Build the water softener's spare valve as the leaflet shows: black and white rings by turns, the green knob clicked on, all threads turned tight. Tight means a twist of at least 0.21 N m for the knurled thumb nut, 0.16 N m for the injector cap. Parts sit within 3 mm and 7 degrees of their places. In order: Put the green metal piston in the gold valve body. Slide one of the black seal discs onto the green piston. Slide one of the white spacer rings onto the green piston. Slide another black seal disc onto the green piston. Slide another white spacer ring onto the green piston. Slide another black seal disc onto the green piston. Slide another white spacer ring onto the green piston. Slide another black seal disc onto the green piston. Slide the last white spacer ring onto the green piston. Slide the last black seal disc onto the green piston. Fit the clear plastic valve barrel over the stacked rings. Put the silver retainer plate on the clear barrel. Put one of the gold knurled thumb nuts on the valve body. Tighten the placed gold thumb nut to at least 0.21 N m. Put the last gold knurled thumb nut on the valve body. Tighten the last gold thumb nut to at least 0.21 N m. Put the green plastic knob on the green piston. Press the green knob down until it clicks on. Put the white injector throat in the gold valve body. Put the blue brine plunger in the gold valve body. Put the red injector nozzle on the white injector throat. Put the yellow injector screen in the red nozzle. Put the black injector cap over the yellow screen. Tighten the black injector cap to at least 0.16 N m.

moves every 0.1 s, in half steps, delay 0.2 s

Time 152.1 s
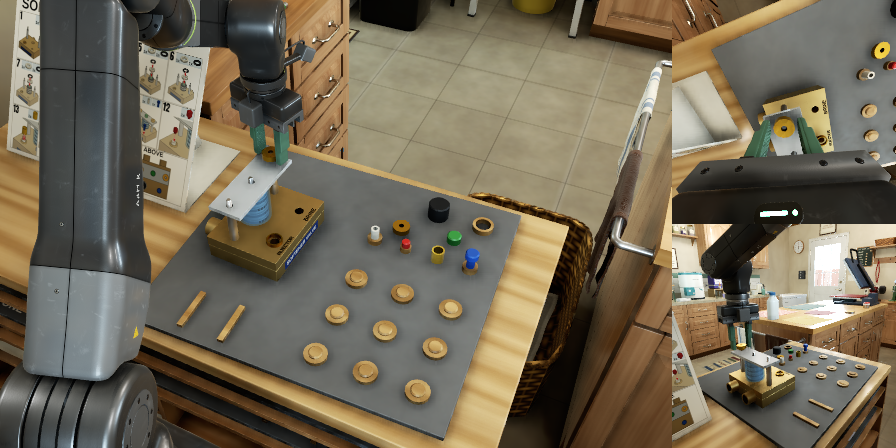C545 R473679469500600500578500437038e447564400

R501498496500500500500
hold
hold
hold
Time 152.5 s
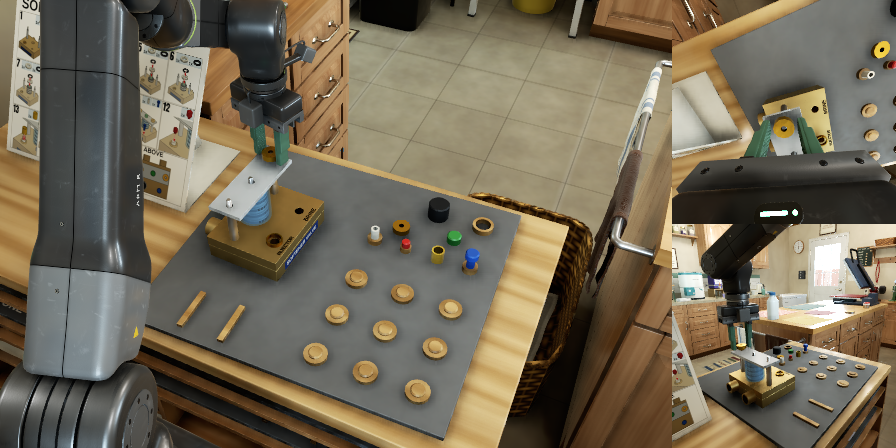C545 R473679469500600500578500437027e447564400

R501498498500508500500
R501498498500544500500
R501498498500582500500
R501500498500598500500
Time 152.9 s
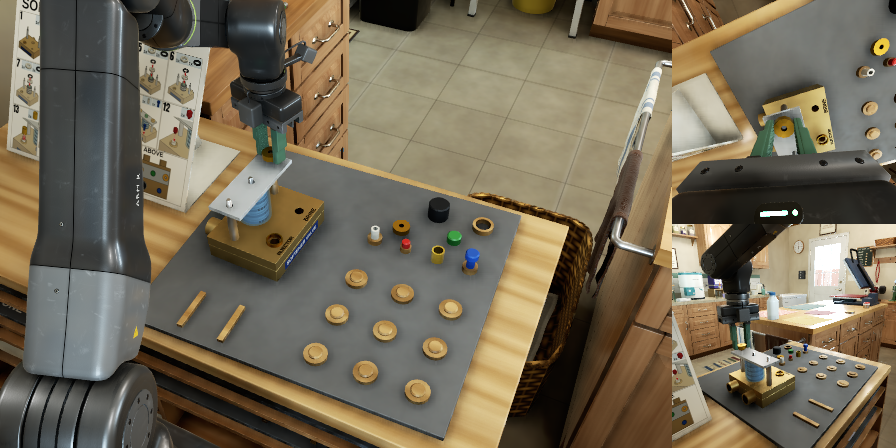C545 R473679469500600500568500427027e447564400

R501500498500602500500
R501500498500602500500
R501500498500602500500
R501500498500604500500
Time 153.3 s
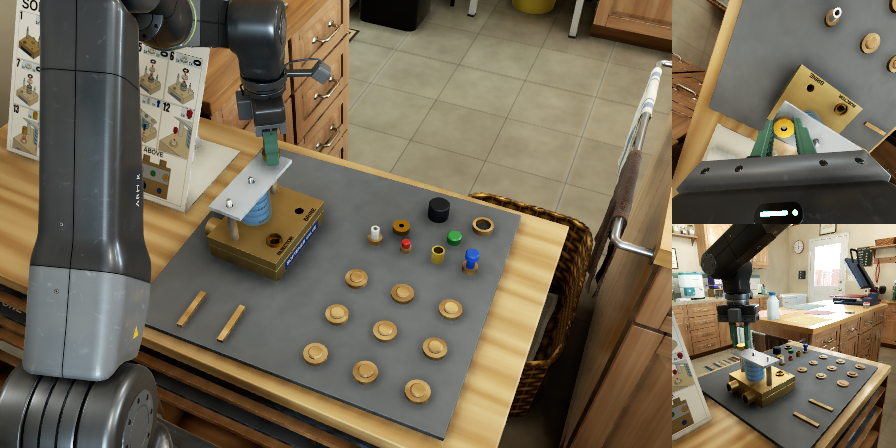C545 R473679469500600500498500400027e447564400

R501500498500604500500
R501500498500602500500
R500500500500602500500
R500500500500604500500
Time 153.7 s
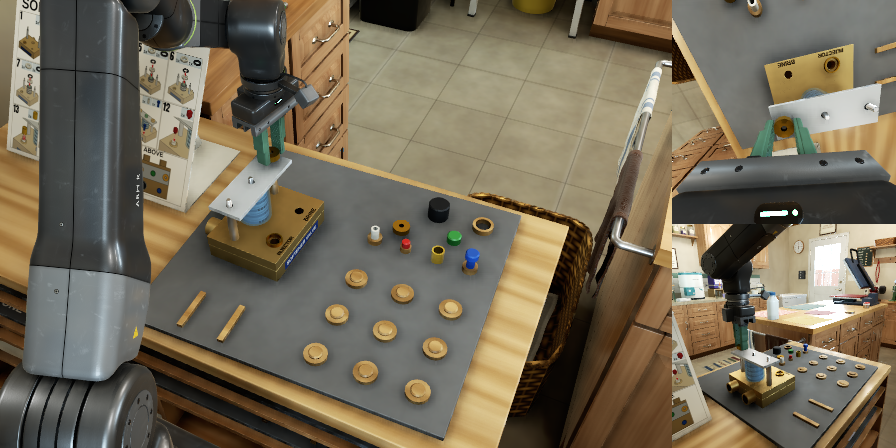C545 R473679469500600500428500431027e447564400

R500500500500604500500
R500500500500602500500
R500500500500602500500
R500500500500602500500
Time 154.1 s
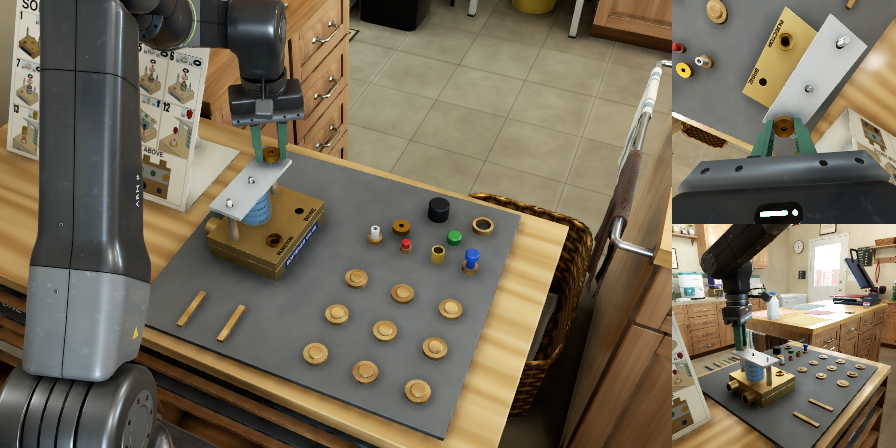C545 R473679469500600500400500502027e447564400

R500500500500602500500
R502500501500602500500
R502500499500604500500
R502500499501604498500
